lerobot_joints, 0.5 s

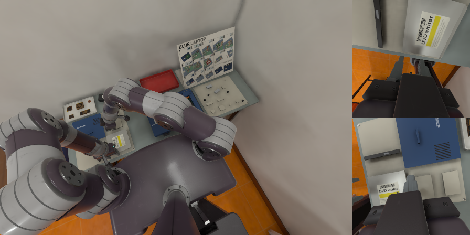R joints -43 69 13 67 62 22 -103, 413 242 60, 1 46 -89, 100 -2 0, 0. L joints 17 1 88 90 13 1 -31, 252 248 61, 0 -1 -100, 0 -100 1, 40. Torso joints 811. Base. Camera -3 -21 860, 37 -16 -91, -40 -92 0
{"right_j1.pos": -43.1, "right_j2.pos": 69.4, "right_j3.pos": 12.5, "right_j4.pos": 67.4, "right_j5.pos": 62.1, "right_j6.pos": 21.8, "right_j7.pos": -102.9, "right_grip.pos": 0, "left_j1.pos": 17.2, "left_j2.pos": 1.4, "left_j3.pos": 88.3, "left_j4.pos": 89.7, "left_j5.pos": 13.1, "left_j6.pos": 0.9, "left_j7.pos": -30.5, "left_grip.pos": 43, "t1.pos": 811.2, "forward.pos": 0.0, "left.pos": 0.0, "turn_left.pos": 0.0}

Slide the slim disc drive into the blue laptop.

{"right_j1.pos": -43.3, "right_j2.pos": 73.1, "right_j3.pos": 15.6, "right_j4.pos": 62.6, "right_j5.pos": 67.2, "right_j6.pos": 21.2, "right_j7.pos": -108.6, "right_grip.pos": 0, "left_j1.pos": 16.1, "left_j2.pos": 4.9, "left_j3.pos": 95.9, "left_j4.pos": 79.5, "left_j5.pos": 14.8, "left_j6.pos": 0.1, "left_j7.pos": -31.1, "left_grip.pos": 43, "t1.pos": 811.2, "forward.pos": 0.0, "left.pos": -0.1, "turn_left.pos": 0.0}
